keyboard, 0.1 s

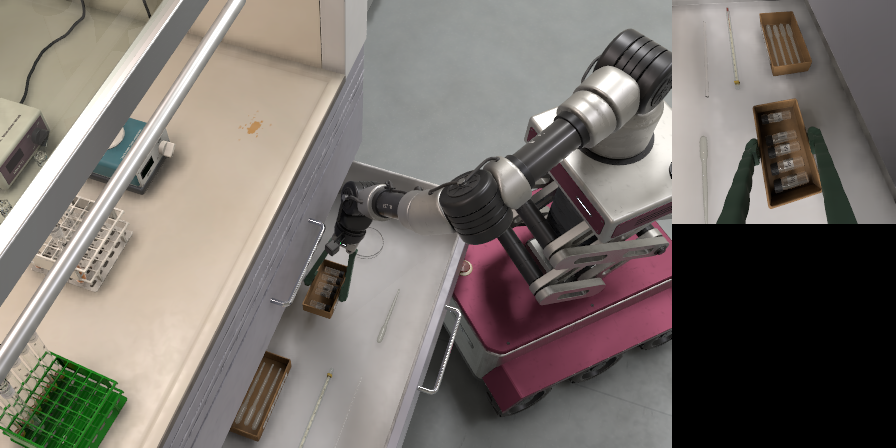R -42 1585 864, -32 89 -34, -90 -17 39, 71. Camera 1673, -1 84 55, 100 1 0

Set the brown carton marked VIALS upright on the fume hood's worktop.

> d5 r12 s2 x4
